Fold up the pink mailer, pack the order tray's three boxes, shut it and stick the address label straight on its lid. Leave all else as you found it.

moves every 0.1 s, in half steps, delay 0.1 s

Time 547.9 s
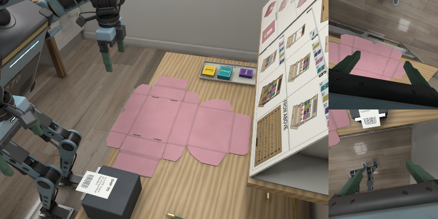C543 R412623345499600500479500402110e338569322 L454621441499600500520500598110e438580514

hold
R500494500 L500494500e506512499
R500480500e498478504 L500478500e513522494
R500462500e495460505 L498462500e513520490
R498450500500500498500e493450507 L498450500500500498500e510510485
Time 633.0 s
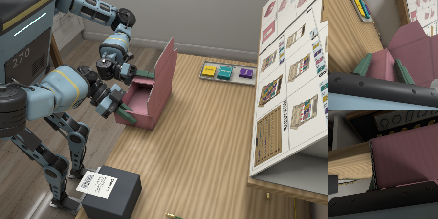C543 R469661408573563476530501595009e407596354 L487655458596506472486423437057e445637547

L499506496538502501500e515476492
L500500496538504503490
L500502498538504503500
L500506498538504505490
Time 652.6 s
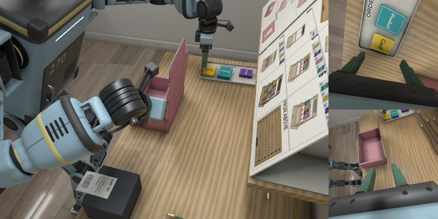C543 R488621380521571567595500470040e406603318 L539653485499600500472500404089e490604544

L514502498500514498500
hold
hold
L500500498500500500500
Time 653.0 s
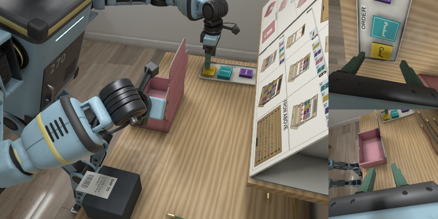C543 R488621380521571567595500470040e406603318 L541654485500600500466500406089e491604543

hold
L500512502500500500496e500498504
L497532508500498500500
L497544510500496500500
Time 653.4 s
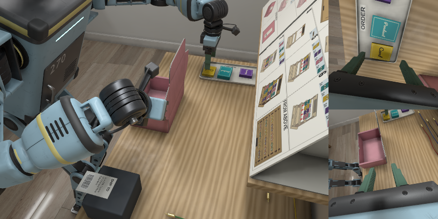C543 R488621380521571567595500470040e406603318 L541657486500600500466500406085e491604543

L497546510500496500496
L497544506
L498538504500500500496
L500526500
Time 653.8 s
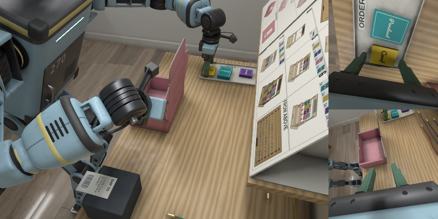C543 R488621380521571567595500470040e406603318 L540666487500600500468500405077e490609544

L500512500
hold
hold
L500500500500500500496
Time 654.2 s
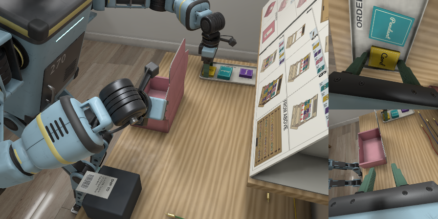C543 R488621380521571567595500470040e406603318 L540668487500600500468500405077e489609544

hold
L500500500500500500496
hold
L500500500500500500496
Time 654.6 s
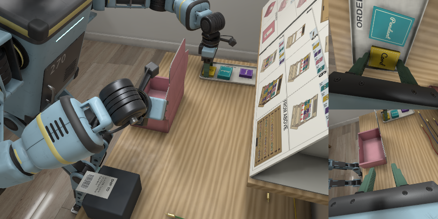C543 R488621380521571567595500470040e406603318 L540668487500600500468500405069e489609544

hold
L500500500500500500496
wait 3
L500474500
L498448500
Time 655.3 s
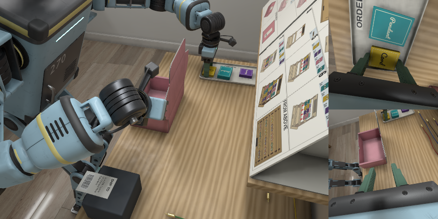C543 R488621380521571567595500470040e406603318 L540667487500600500468500405065e490609545

L488432499500494500500
L470430496500486500500e498468516
L441438491500470500500e493472525
L415452485500458502500e488482533
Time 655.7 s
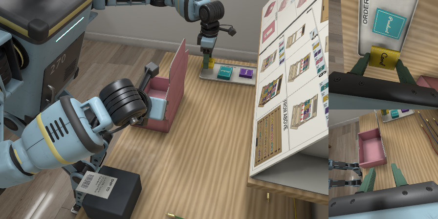C543 R488621380521571567595500470040e406603318 L536653486501600500475500403065e489602548

L401458484500452502500
L399460484500450502500
L402460480500450502500
L402464474500450502500
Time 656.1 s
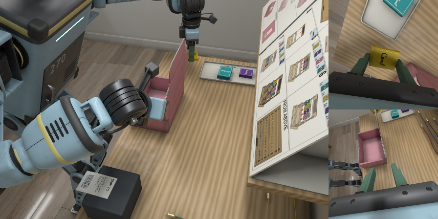C543 R488621380521571567595500470040e406603318 L515644483501600500511500401065e487600553

L413472457500448502500
L423484438500448502500e520490456
L438496414500450502500e529492427
L450506395498450500500e530498401
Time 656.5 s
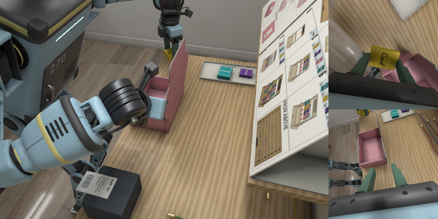C543 R488621381521571567595500470040e406603318 L497638472500600500547500412065e491598544

L460512384498448500500e528504391
L462512380498448500500
L462516380500450502500
L462514380498450502500
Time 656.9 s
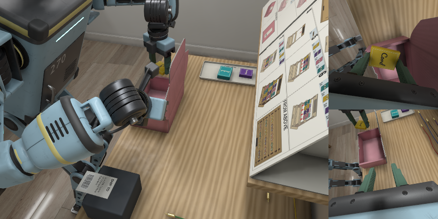C543 R488621380521571567595500470040e406603318 L487641444500600501579500439065e495599519

L464518385498450500500
L467524393498454500500
L479542423498468500500e485514428
L491564457498482500500
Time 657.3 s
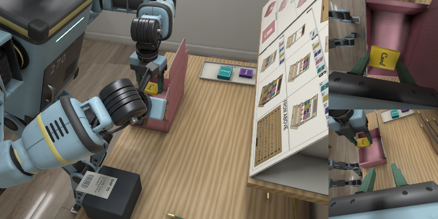C543 R488621380521571567595500470040e406603318 L481647422500600500594500467065e492602497

L502582482498492500500
L505586495
L504570499500500500500
L502550500500500500510
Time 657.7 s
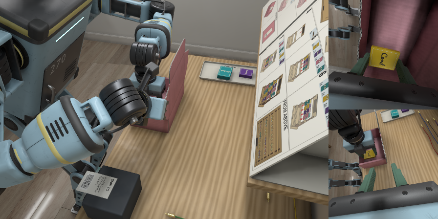C543 R488621381521571567595500470040e406603318 L481664420500600500596500470065e491611495

L500528500500500500509
hold
hold
hold
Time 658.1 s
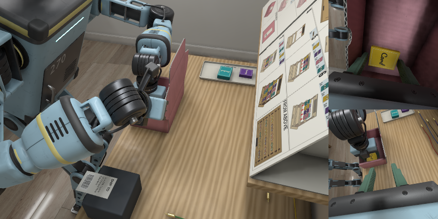C543 R488621380521571567595500470040e406603318 L481668420500600500596500470074e490613495

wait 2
L498444502
L497392508e512440503
L503390529e515438524
L511422556e516458550
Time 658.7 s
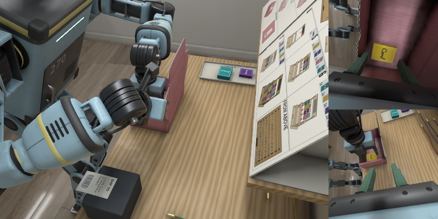C543 R488621380521571567595500470040e406603318 L481651422500600500596500470074e492604498

L527458590
L536484615
L539498628
L538498630
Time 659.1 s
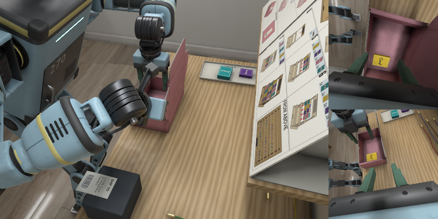C543 R488621380521571567595500470040e406603318 L487645441500600500596500470074e495602520

L539498628e482496631
L543498624e473492624
L553502611e469494605
L565506593502502500500
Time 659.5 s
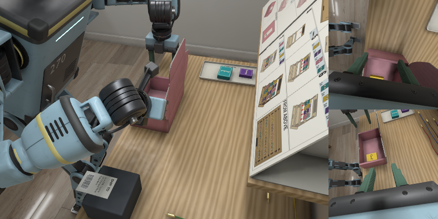C543 R488621380521571567595500470040e406603318 L495645469500600499596500470074e490601547

L589510561
L608514536502502498500
L623520517502504500500
L628522506500504500500
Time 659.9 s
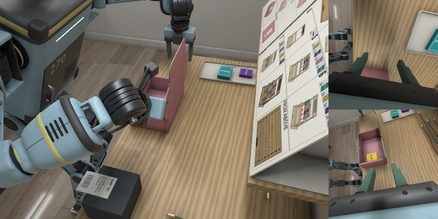C543 R488621380521571567595500470040e406603318 L515647481500600500595500469074e488602550

L629524502500504498500e521498444
L627522500e522494432
L613518500500502498500e521496428
L597518500500502498500e517498430
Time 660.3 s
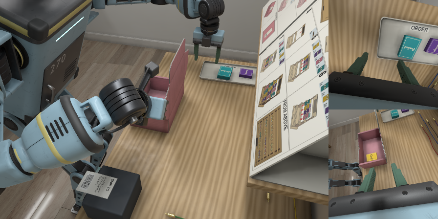C543 R488621380521571567595500470040e406603318 L545652482499600500594501466074e493602537

L581514500500502498500
L547506496500502498500
L517502496
hold
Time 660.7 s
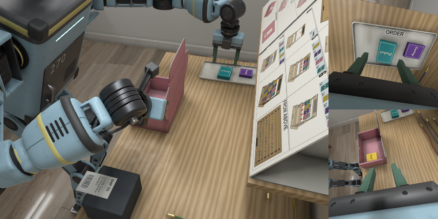C543 R488621380521571567595500470040e406603318 L556654482499600500594501465074e494601527

hold
hold
hold
L498500498
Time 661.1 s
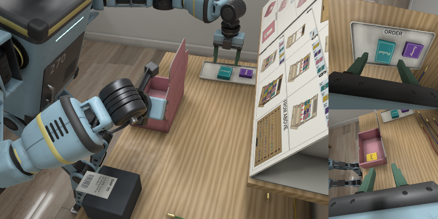C543 R488621380521571567595500470040e406603318 L556654482500600500594500465074e494601527

L499500496
L500500498
hold
hold
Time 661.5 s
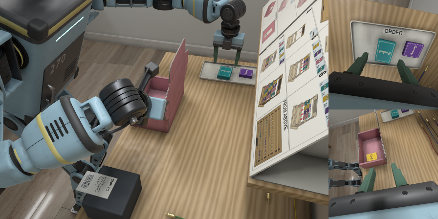C543 R488621380521571567595500470040e406603318 L556654482500600500594500465074e494601527

L500502498500500500496
L500520496
L503540494500498500496
L503548494
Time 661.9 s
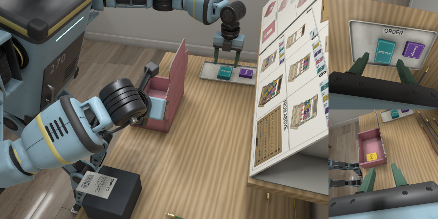C543 R488621380521571567595500470040e406603318 L557658481500600500594500465066e494603526

L502544496500498500497
L502538498
L502530498
L500518498
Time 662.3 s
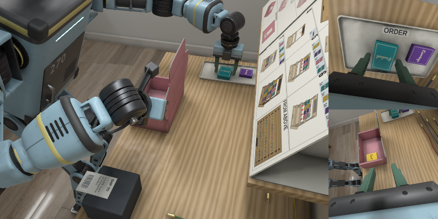C543 R488621380521571567595500470040e406603318 L557667481500600500594500466063e494608524

hold
L500500500
L500500502500500500496
hold
L500500500
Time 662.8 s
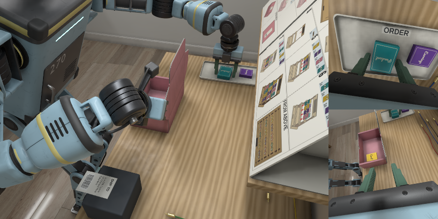C543 R488621380521571567595500470040e406603318 L557668481500600500594500466059e494608524

L500500500500500500496
hold
L500500500500500500496
hold
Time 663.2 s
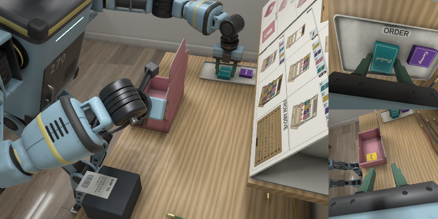C543 R488621380521571567595500470040e406603318 L557668481500600500594500466052e494608524

L500500500500500500496
hold
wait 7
L500474502
L498448502
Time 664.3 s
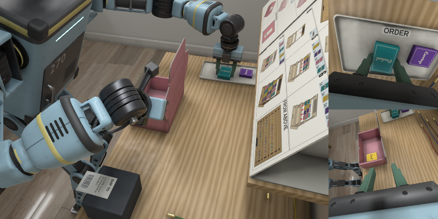C543 R488621380521571567595500470040e406603318 L557666481500600500594500466051e494607524

L486432498
L468434496e500468532
L442444493e494476552
L417462490500498500500e491490559
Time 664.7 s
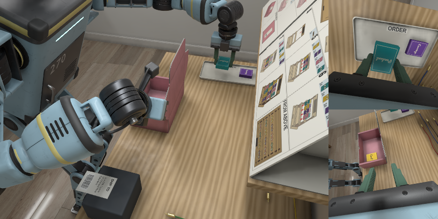C543 R488621380521571567595500470040e406603318 L550652480500600500594500466051e494601532

L397470487e486496563
L385468486500498502500e485496555
L379468485500496502500e486494545
L379468485e487494537
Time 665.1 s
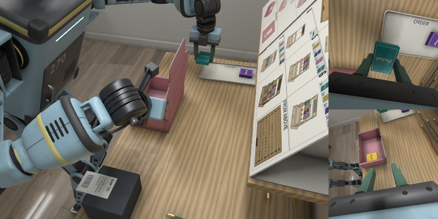C543 R488621380521571567595500470040e406603318 L526645477501600500595499468051e491600544

L381470483500498502500e493492521
L384470478500498502500e497492512
L394478463e506494485
L410488443500498502500e515496458
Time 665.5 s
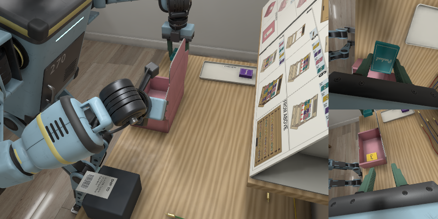C543 R488621381521571567595500470040e406603318 L502639472501600500595499470051e490598546

L429504419e523502430
L448514399
L459522388
L464528387
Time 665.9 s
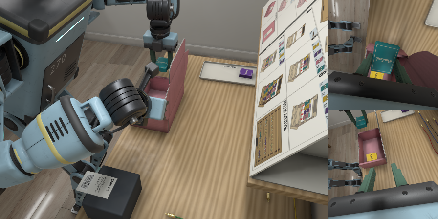C543 R488621380521571567595500470040e406603318 L490642452500600501596500470051e495599526

L471542410
L483562443
L495578473
L501586492e494540499
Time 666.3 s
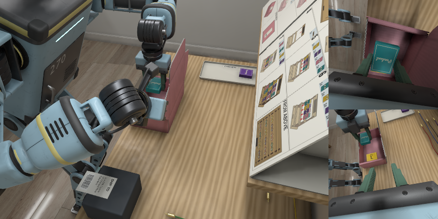C543 R488621380521571567595500470040e406603318 L486654438500600501596500470051e494606513

L502578498
L500560500498500500510
L500536500498500500509
L500514500500500500500
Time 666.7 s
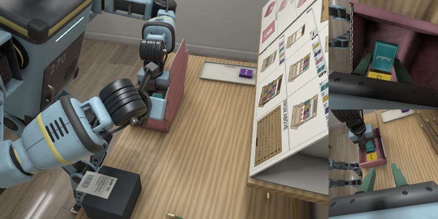C543 R488621380521571567595500470040e406603318 L486668438500600500595500470060e493613514

L500502500
hold
hold
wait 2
L500446500
